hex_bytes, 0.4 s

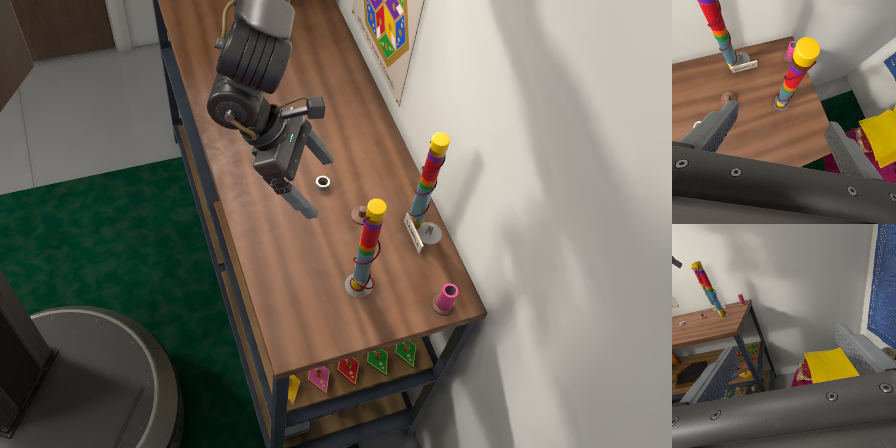R -304 1054 133, 95 13 29, 30 -2 -95, 110. L 50 946 677, 60 79 -14, -21 -1 -98, 99. Base. Camera 1218, 7 84 54, 100 -8 0

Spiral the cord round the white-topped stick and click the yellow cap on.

8008008008008008000007DF7F77EB800800800000800800800
